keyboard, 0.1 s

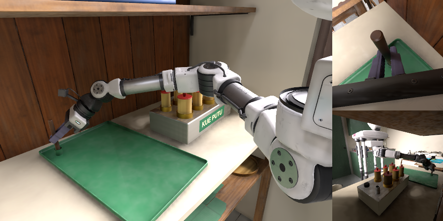R -382 351 611, -74 61 -29, -36 0 93, 13. Base. Camera 420, -1 40 92, 100 3 0

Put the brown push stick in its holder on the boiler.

> r13 x13
